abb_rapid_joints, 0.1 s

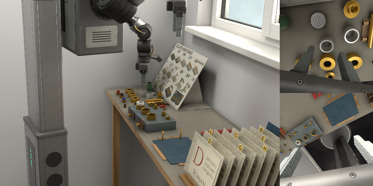R joints 143 15 -125 132 -44 28 -132, 381 -136 457, 0 0 -100, -45 -89 0, 110. L joints 79 39 -123 69 -50 5 -87, 549 419 77, 0 0 -100, -53 -85 0, 50. Torso joints 895. Base. Camera -502 -1456 701, 46 84 -30, 88 -47 3
T_ROB_R: MoveAbsJ [143.4,15.4,-125.4,131.6,-43.5,27.5,-131.6], vmax, fine, tool0;
T_ROB_R: g_MoveTo 110.0;
T_ROB_L: MoveAbsJ [79.5,39.1,-122.6,69.4,-50.1,5.0,-87.2], vmax, fine, tool0;
T_ROB_L: g_MoveTo 49.7;
Set_torso [895.2];
Set_base [0.0,0.0,0.0];

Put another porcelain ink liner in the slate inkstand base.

T_ROB_L: MoveAbsJ [79.1,38.9,-122.6,69.0,-49.9,5.0,-87.2], vmax, fine, tool0;
